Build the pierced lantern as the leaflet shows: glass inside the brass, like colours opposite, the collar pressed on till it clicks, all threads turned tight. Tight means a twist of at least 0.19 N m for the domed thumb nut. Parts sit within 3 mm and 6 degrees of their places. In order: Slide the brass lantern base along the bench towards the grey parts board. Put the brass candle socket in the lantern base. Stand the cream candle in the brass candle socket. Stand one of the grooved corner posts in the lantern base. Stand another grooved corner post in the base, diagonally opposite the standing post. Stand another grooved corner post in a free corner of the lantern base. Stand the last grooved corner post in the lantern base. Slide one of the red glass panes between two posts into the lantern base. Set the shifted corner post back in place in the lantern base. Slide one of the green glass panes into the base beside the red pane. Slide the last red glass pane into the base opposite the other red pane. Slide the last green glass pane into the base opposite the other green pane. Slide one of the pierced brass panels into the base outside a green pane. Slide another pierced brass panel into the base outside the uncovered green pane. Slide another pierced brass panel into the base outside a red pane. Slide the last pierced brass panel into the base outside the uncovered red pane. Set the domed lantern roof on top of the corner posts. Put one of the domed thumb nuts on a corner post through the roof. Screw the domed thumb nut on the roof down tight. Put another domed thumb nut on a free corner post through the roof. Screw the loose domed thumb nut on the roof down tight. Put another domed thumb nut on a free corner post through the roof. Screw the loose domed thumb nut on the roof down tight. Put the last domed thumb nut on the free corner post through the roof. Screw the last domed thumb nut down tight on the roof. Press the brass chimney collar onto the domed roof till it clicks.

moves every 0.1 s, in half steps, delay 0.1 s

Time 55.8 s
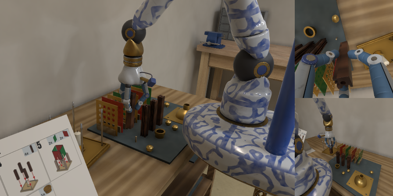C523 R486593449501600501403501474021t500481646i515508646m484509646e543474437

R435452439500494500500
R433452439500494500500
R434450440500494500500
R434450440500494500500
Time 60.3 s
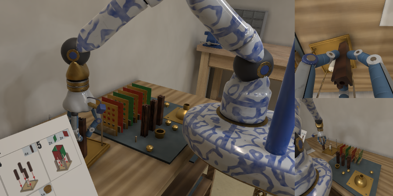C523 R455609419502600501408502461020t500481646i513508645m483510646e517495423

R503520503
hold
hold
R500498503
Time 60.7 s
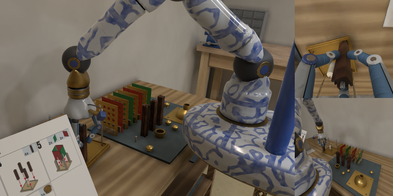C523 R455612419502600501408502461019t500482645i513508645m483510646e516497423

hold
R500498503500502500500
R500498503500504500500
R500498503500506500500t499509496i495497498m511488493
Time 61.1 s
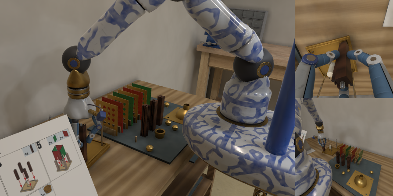C523 R455612419502600501407502463019t500482645i513508645m484510646e516497423

hold
R500498503500504500500
R500498503501506502500
R500498503501506502500
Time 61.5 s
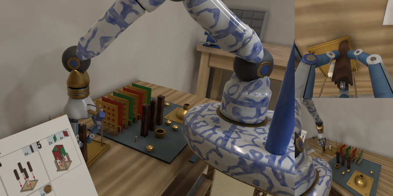C523 R455612419502600501406502466020t500482645i514508646m484510646e516497423

R500498503500504500500
R498498501500504500500
R498498501500506500500t499510496i494498498m511487493
R501498502500506500500
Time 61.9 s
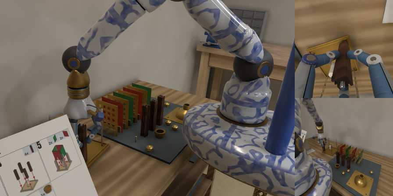C523 R455612419501600501405502469020t500481646i514508646m484510646e516497423

R501498502500504500500
R498498501500504500500
R498500501500506500500
hold
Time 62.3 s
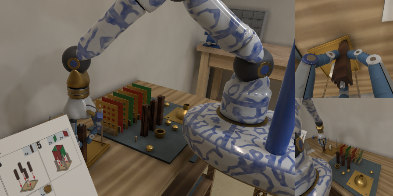C523 R455612419501600501404502473020t500481646i514508646m484510646e516497422

R501498502501504502500
R501498502501504502500
R498498501500506500500
hold
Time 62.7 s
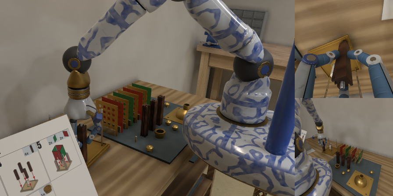C523 R455612419501600501403501476020t500481646i514508646m484510646e516497422

R498500501500504500500
R501500502501506502500
hold
R498498501500502500500
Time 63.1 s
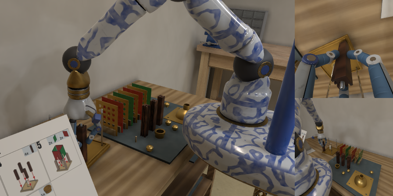C523 R455612419501600502402501479020t500481646i514508646m484510646e516497421

hold
hold
hold
R501500502
R501502502
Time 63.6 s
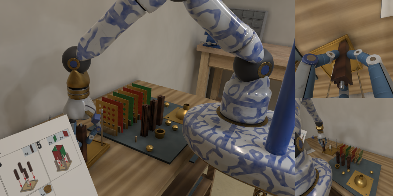C523 R454612419501600502402501480020t500481646i514508646m484509646e516497421

R498504501
R498508501
R500508500
R501508502
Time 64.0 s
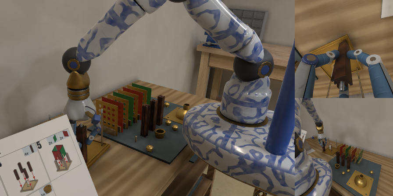C523 R454613419501600502402501480020t500481646i514508646m484509646e515498421

R501510502
R498508501
R500498500
hold
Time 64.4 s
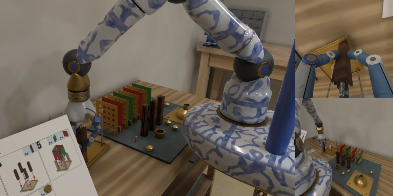C523 R454614419501600502402501480019t500481646i513508646m484509646e515498421

hold
hold
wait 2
R500500503t499507497i497499498m508492495
Rt500502499i499500499m502497499
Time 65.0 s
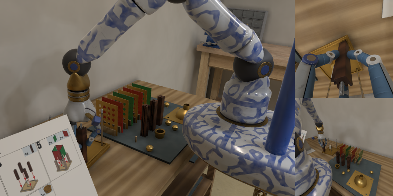C523 R454614419501600502402501480020t500481646i513508646m484509646e515498421

Rt500499500i501500500m499500500
Rt500499500i501501500m498500500
R500500500t500498500i501501500m498500500
Rt500498500i502501500m498501500
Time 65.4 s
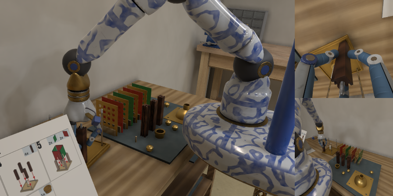C523 R454614419501600502402501480024t500479646i515509646m482511646e515498421

Rt500494500i507504500m494503500
Rt500493500i508505500m494503500
Rt500496500
hold
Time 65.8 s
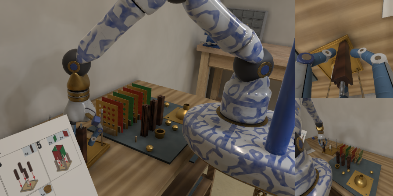C523 R454614419501600502402501480038t500472646i522513646m477514646e515498421

hold
hold
R500494500
R500478500
R501456502
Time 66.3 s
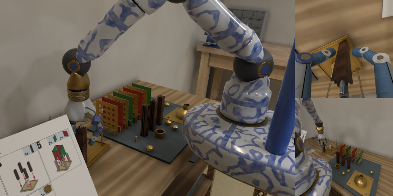C523 R454612419501600501402501480040t500472646i524514646m476514646e516497422

R501430502
R500410500
R500398500
R500392500
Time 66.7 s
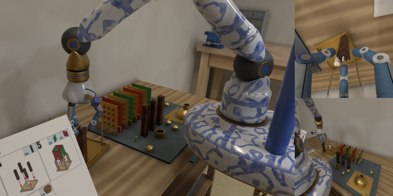C523 R454594419500600501402501480040t500472646i524514646m476514646e523489423

R500388503
R499390511
R493400536
R488416561
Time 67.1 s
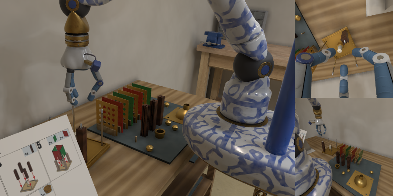C523 R454571422500600501402501479040t500472646i524514646m476514646e530482427

R485442587
R491466600498498501500
R515482601
R545490594
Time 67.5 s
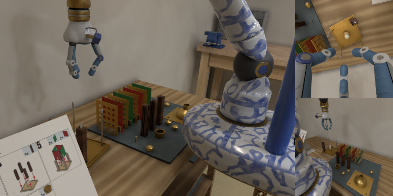C523 R453562442500600500402500478040t500472646i524514646m476514646e532480435

R575498573
R592504557500498500500
R600508548
R603508545
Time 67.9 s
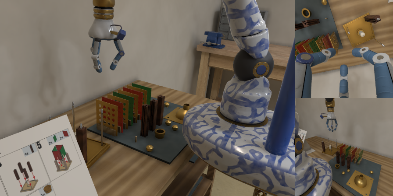C523 R471563456499600500403499477040t500472646i524514646m476514646e546472440

R602512544
R601518542
R597534540
R586552536500498497500
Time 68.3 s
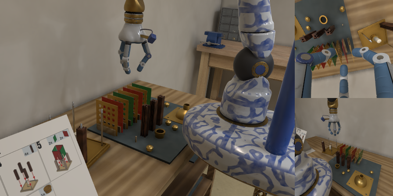C523 R490566464499600500403499478040t500472646i524514646m476514646e559468442

R565576527
R543592519499500498500
R524594511
R509584505e440516499
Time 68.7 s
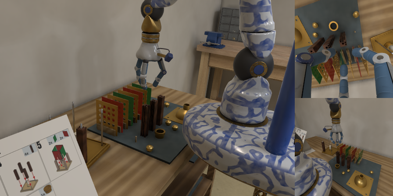C523 R503586470500600499403500477040t500472646i524514646m476514646e558468444

R503562500
R499540498
R500520500
hold
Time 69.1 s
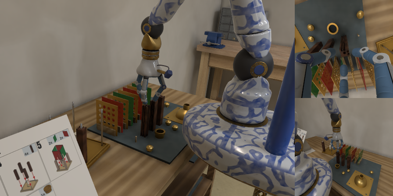C523 R503595470500600500403500477040t500472646i524514646m476514646e549471444

hold
R500502500
R498514501
R498528501
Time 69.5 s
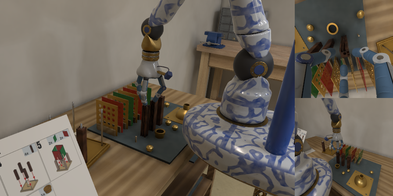C523 R503596470500600500403500477040t500472646i524514646m476514646e549471444

R498544501
R500554500
R500558500
R500556500
